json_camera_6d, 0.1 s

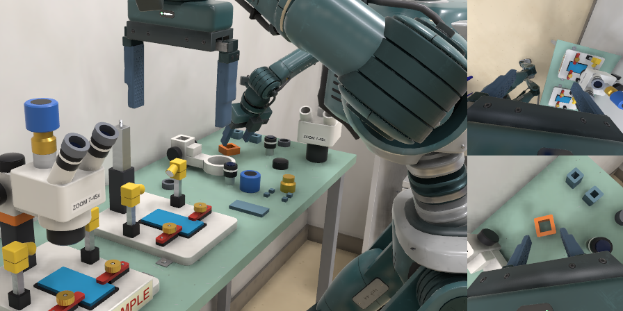R 6 -44 1585, -33 63 71, 84 -15 52, 58. L -64 -58 691, -5 93 35, -87 -21 44, 110. Base. Camera 541, 4 -94 -35
{"right": {"position": [0.006, -0.044, 1.585], "rotation": [-0.438, -0.764, 0.475, 0.837, -0.154, 0.524], "gripper": 0.058}, "left": {"position": [-0.064, -0.058, 0.691], "rotation": [-0.485, 0.286, -0.827, -0.873, -0.213, 0.438], "gripper": 0.110}, "base": [0.000, 0.000, 0.000]}

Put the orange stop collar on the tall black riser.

{"right": {"position": [0.004, -0.038, 1.592], "rotation": [-0.438, -0.764, 0.475, 0.838, -0.154, 0.524], "gripper": 0.058}, "left": {"position": [-0.064, -0.057, 0.691], "rotation": [-0.485, 0.286, -0.827, -0.873, -0.213, 0.438], "gripper": 0.110}, "base": [0.000, 0.000, 0.000]}
